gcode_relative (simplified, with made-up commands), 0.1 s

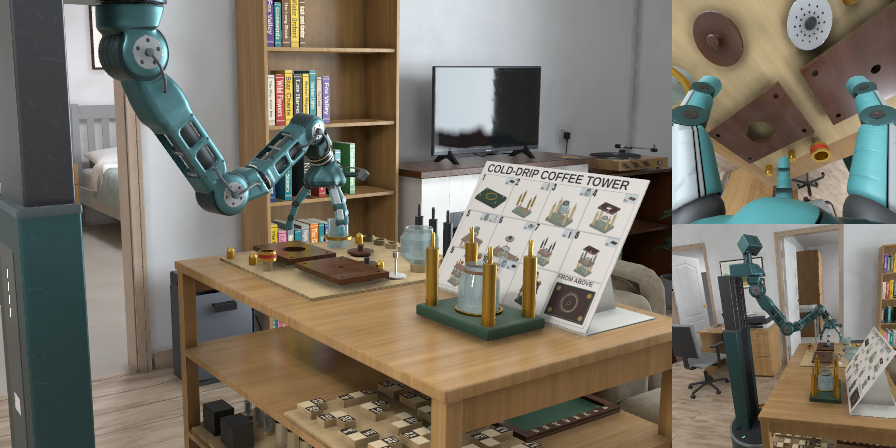R 562 96 923, 0 0 -100, -91 -40 0, 148, tips 0 -85 152, 73 42 152, -73 42 153. Base. Camera -456 -1562 1273, 53 83 -18, 84 -54 -1

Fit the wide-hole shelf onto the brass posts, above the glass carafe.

G91 G1 X-9.9 Y14.6 Z-8.2 A-0.2 B-0.1 C1.5 S147.4
